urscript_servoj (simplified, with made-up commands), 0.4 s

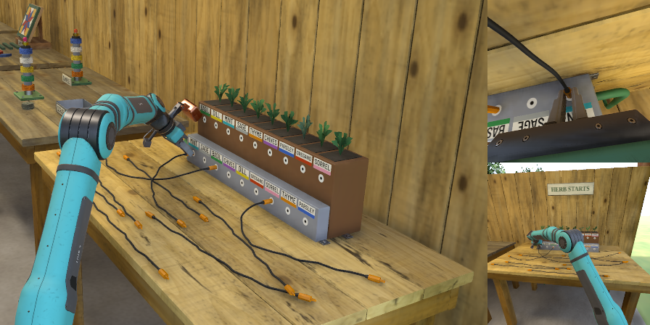R joints -56 33 69 -38 55 66, 716 777 871, 66 8 -75, -11 99 0, 12. Base. Camera -49 -1141 1547, 43 84 -32, 90 -44 5
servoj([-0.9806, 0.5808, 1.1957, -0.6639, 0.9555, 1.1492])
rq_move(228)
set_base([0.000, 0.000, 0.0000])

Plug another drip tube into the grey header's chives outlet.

servoj([-0.9806, 0.5819, 1.1938, -0.6625, 0.9569, 1.1472])
rq_move(186)
